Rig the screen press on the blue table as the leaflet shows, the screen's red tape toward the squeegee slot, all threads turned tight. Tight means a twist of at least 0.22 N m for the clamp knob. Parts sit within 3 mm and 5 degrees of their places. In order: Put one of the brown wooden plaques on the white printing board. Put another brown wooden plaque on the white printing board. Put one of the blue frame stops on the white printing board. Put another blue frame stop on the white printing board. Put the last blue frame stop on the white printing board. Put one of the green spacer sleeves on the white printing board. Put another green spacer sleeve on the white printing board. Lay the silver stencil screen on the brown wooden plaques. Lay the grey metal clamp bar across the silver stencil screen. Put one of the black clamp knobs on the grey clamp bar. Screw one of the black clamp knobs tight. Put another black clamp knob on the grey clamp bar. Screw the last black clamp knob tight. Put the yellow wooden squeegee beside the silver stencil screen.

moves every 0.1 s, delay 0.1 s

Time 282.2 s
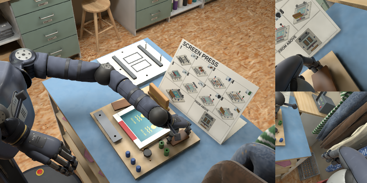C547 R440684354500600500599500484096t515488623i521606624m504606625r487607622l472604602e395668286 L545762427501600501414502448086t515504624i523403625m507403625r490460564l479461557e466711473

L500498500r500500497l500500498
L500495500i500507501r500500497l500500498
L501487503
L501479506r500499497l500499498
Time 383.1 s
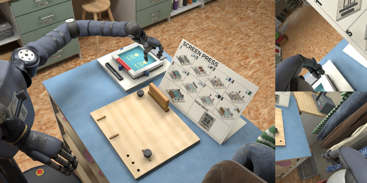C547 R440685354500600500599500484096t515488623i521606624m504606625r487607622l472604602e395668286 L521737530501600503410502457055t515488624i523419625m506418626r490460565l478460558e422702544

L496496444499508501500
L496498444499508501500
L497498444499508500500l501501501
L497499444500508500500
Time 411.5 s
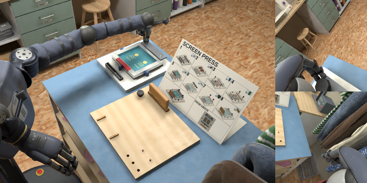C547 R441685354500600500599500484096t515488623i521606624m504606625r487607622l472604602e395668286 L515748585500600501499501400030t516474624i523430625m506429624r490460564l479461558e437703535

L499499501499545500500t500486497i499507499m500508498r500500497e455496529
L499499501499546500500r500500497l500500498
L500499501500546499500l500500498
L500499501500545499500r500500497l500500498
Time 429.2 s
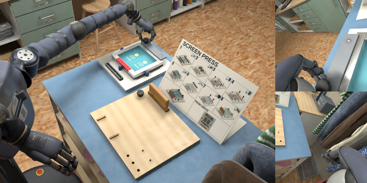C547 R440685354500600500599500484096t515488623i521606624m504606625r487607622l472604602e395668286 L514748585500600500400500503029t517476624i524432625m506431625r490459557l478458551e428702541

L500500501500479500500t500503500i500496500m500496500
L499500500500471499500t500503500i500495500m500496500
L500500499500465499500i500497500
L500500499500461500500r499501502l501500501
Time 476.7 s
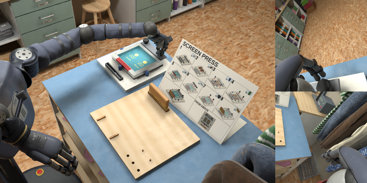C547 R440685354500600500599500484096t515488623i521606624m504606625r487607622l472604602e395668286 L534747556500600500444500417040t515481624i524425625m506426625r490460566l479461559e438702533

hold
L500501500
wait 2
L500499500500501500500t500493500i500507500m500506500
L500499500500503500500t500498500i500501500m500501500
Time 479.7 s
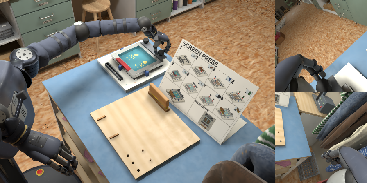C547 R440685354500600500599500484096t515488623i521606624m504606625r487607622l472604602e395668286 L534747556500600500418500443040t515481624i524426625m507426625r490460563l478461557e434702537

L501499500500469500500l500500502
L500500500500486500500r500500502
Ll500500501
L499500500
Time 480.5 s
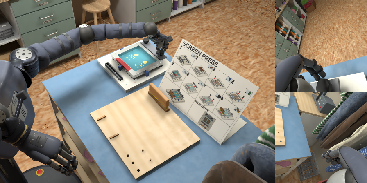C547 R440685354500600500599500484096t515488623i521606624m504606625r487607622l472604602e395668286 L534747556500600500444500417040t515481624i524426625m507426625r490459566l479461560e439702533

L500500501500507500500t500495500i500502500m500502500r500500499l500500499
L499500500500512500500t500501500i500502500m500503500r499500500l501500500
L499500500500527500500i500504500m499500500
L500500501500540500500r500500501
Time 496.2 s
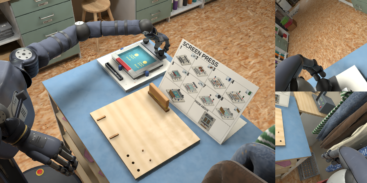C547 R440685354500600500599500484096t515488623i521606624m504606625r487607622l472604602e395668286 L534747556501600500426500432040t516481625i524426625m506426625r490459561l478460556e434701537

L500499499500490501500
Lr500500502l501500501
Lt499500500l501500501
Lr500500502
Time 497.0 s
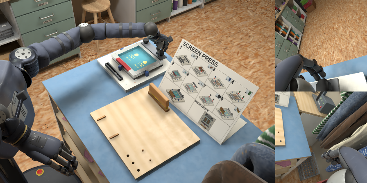C547 R440685354500600500599500484096t515488623i521606624m504606625r487607622l472604602e395668286 L534747556500600500443500418033t515477625i524429625m506429626r490460566l478461559e439700533

L500500500500508500500t500501500i500505500m500501500r499500500l501500500
L500500501500519500500t500501500i500505500m500501500
L500500501500535500500t500498500i500501500r500500501
L499500500500543500500t500489498i499502499m500503499r500499499l500500499
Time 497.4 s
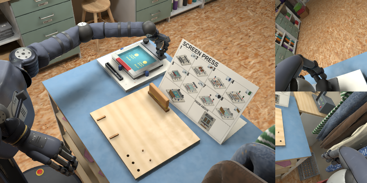C547 R441685354500600500599500484096t515488623i521606624m504606625r487607622l472604602e395668286 L534747556499600500427500432032t516478625i524432626m506430625r490460566l479461559e434701537

L499499500500542499500t500482496i499505498m500506498r500500497l500500497
L500499500499540499500t500481495i499507498m500508497
L500499501499539499500t500483495i499508498r500500497
L501499501500538500500t499483495i499509498m500509497r500500497l501499498
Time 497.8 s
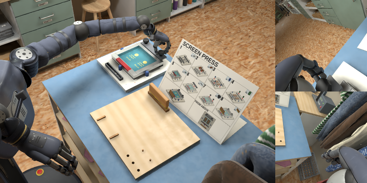C547 R440684354500600500599500484096t515488623i521606624m504606625r487607622l472604602e395668286 L534747556499600500402499480029t516475624i524431625m506430625r490460563l479461557e432702538

L501499500500531499500l501499498
L501499500500516499500r500500497l501499498
Lt498482495m500507498r500499497l500500498
hold
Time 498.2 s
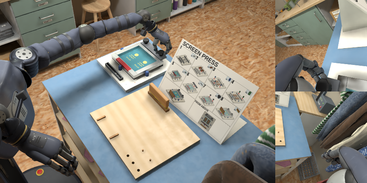C547 R440685354500600500599500484096t515488623i521606624m504606625r487607622l472604602e395668286 L534748556500600500403500522028t517475624i524432625m506432625r490460560l479460554e439702533

Li499507498r500499497l500500498
Lt499490498i499504499m500504499r500500499l500500499
L500499500500497500500t500499500i500501500m500501500r500500501l500500501
L500499500500492500500t500501500i500499500m500499500
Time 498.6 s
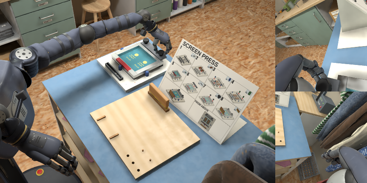C547 R440685354500600500599500484096t515488623i521606624m504606625r487607622l472604602e395668286 L534747556500600500402500521030t517476625i524432625m507431625r490459558l478460553e438702533

L500500500499485500500t500502500i500497500m500497500e486498511
L500500500499476500500t500503500i500496500m500496500
L500500500500468500500t501503500i500496500m500496500
L500500499500463500500
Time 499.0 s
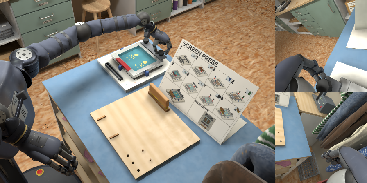C547 R440684354500600500599500484096t515488623i521606624m504606625r487607622l472604602e395668286 L534747557500600500401500487037t516479625i524428625m507427625r490459559l478460554e432701538

L500500499500460500500t500502500i500498500r500500502l501500502
L500500500500458500500t499501500r500500503l500500503
L501500499500457500500r500500504l500500503
L501499499500459500500t499500500r500499503l500500503
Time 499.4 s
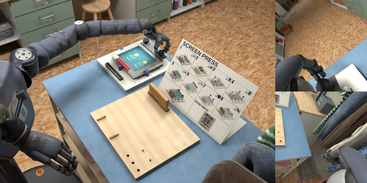C547 R440684354500600500599500484096t515488623i521606624m504606625r487607622l472604602e395668286 L534747556500600500426500432040t516481625i524426625m507426625r490459562l478460556e435700537

L500499500500474500500t499500500r500500502
L500500500500490500500r500500502
Ll500500501
L499500500r500500502
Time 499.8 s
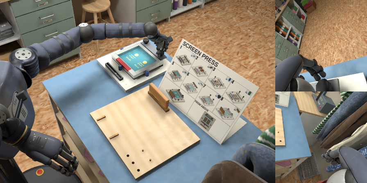C547 R440685354500600500599500484096t515488623i521606624m504606625r487607622l472604602e395668286 L534747556501600500444500417040t515481625i524426625m507426625r490459565l478460558e439701533

Lt500495500i500504500m500504500r500501501l501501501
L500500499500501500500t500494500i500511500m500510500
L500500499500503500500i500507500m500505500
L500500500500507500500t500498500i500506500m500506500
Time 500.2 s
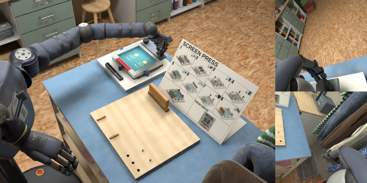C547 R440685354500600500599500484096t515488623i521606624m504606625r487607622l472604602e395668286 L534747556500600500443500418031t515477625i524432626m507431626r490460566l479461559e438701534

L500500500500512500500t500495499i499502499m499502499e493496506
L499500500500527501500t500488497i499505498m499505498r500499498l500499498
L499500499500540501500t500481495i499507498m499507497r500500497l500500497
L499500500500543500500i499509498m500508497
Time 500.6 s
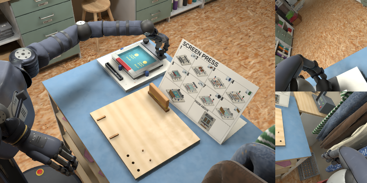C547 R440685354500600500599500484096t515488623i521606624m504606625r487607622l472604602e395668286 L534747556499600500421499438029t516476624i524432625m506432626r490460565l479461558e435700536

L500499500499541499500i499510498m500509497r500500497l501500497
L500499500499539499500r500500497
L500499500500538499500l501499498
L500499500500536500500r500500497l500500498
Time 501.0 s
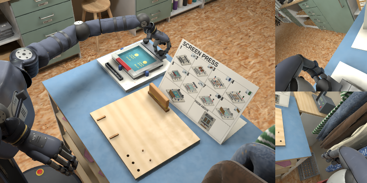C547 R440685354500600500599500484096t515488623i521606624m504606625r487607622l472604602e395668286 L534747556500600500400500494028t516475624i524432626m506432625r491460561l479461555e432701538

L500499500500524500500
L500499500500510499500r500499497l500500498
hold
hold
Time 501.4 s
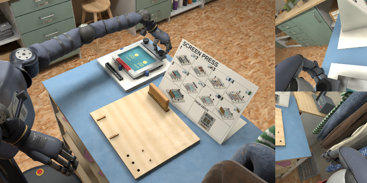C547 R440685354500600500599500484096t515488623i521606624m504606625r487607622l472604602e395668286 L534747556500600500403500523028t516476624i524433626m506432625r491459558l479460553e439701533

Lt499482495r499499499l500499499
hold
hold
Lr500499499l500499499
L499498501
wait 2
L500499500500498500500t499490498i499505499m500505499
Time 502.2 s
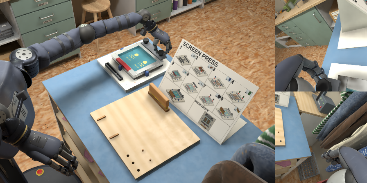C547 R441685354500600500599500484096t515488623i521606624m504606625r487607622l472604602e395668286 L534747556500600500403500523028t516475624i524433626m506432625r490458556l478459551e439701533

L500499500500495500500t500499500i500501500m500501500
L500499501500488500500t500501500i500498500m500499500
L499499501500480500500t500502500i500497500m500497500
L499500500500471500500t500503500i500496500m500496500
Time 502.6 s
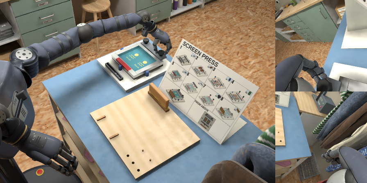C547 R441685354500600500599500484096t515488623i521606624m504606625r487607622l472604602e395668286 L534747557500600500400500509032t515478625i524431626m506431626r490458556l478459551e437702535

L499500499500465500500t500505500i500494500m500494500r500501502l500501501e487494510
L500500499500461500500t500503500r500501504l500501504
L500500499500459500500i499497500l500501503
L501500499500457500500i499500500r500501506l501501505
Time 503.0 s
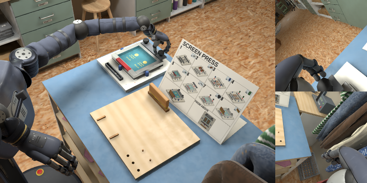C547 R440685354500600500599500484096t515488623i521606624m504606625r487607622l472604602e395668286 L534747557500600500413500451042t515481625i524425626m506425626r490459560l478460554e432700539

L501500500500456500500r500501505l500500503
L500500500500467500500r500501505l500500503
L500500499500485500500r500500502l500500502
L500500500500496501500r500500502
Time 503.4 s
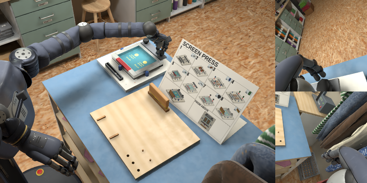C547 R441685354500600500599500484096t515488623i521606624m504606625r487607622l472604602e395668286 L534747557501600500443501418041t515481625i523425626m506425626r490460565l478460557e437700534

hold
Ll500500501
L500500499
hold
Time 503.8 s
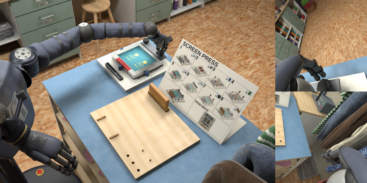C547 R440685354500600500599500484096t515488623i521606624m504606625r487607622l472604602e395668286 L534747557500600500444500417041t515481625i523425626m506425626r490460566l478460559e439700533

Ll501501501
L499501499
hold
hold
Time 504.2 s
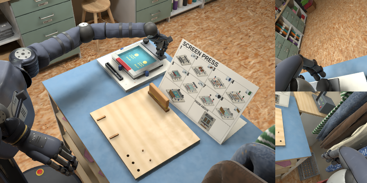C547 R440685354500600500599500484096t515488623i521606624m504606625r487607622l472604602e395668286 L534747556500600500444500417041t515481625i523425626m506425626r490460566l479461560e439700533

Lt500499500i500502500m500502500
L500500500500501500500t500490500i500506500m500510500
L500500500500503500500t500489500i500506500m500511500
L500499500500506500500t500495500i500507500m500506500
L500499500499512500500i500502499e493497506
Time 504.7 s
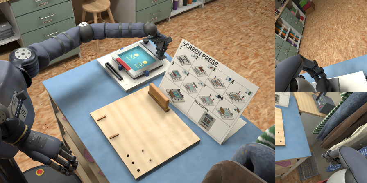C547 R440685354500600500599500484096t515488623i521606624m504606625r487607622l472604602e395668286 L534747556500600500440500420030t516476625i524430626m506431627r490460566l479461560e438700534

L500500500499527500500t500492498i500505499m500505498r500500499l500500499
L500500499500540500500t500484496i499507498m500508497r500500497l500500497
L499500499500543499500t500480494i499509498m500510496l501500497
L500499500500541499500r500500497
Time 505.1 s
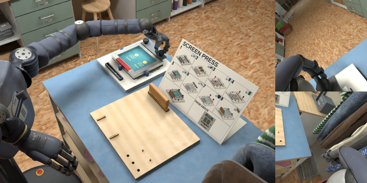C547 R440685354500600500599500484096t515488623i521606624m504606625r487607622l472604602e395668286 L534748556499600500412499452029t516475625i524431626m506432626r490460565l479461558e433700538

L500499500500540500500i499510498m500511496r500500497l501499497
L500499500500539500500r500500497
L500499500500536500500r500500497
L500499499500523499500r500500497l500500498
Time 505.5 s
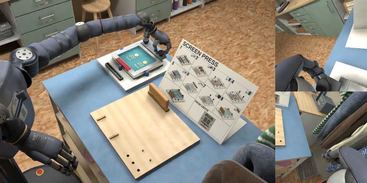C547 R440685354500600500599500484096t515488623i521606624m504606625r487607622l472604602e395668286 L534748557499600500401499515028t516475624i524432626m506432626r491460561l479460555e437702535

L500499499500509499500
L500499499500502500500t499486497i499506498m500507497r500499497l500500498
Ll500499498
hold
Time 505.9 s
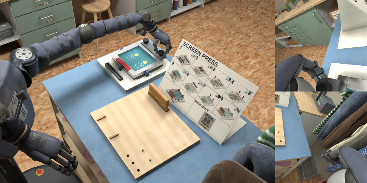C547 R440685354500600500599500484096t515488623i521606624m504606625r487607622l472604602e395668286 L534748556500600500403500522029t515476625i524432625m506432626r491460558l479460552e439701533

Lt500485497r499499499
hold
L499498500r499499499l500499499
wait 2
Lr500498499
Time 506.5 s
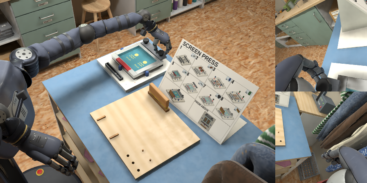C547 R441685354500600500599500484096t515488623i521606624m504606625r487607622l472604602e395668286 L534748556500600500403500522029t515475625i524432625m506432626r490458556l478458551e439701533

L500498500
hold
L500498500500499500500t500492498i499503499m500504498
L500498500500498500500t500499500i500501500m500501500r500501500
L500498500500493500500t500501500i500499500m500499500
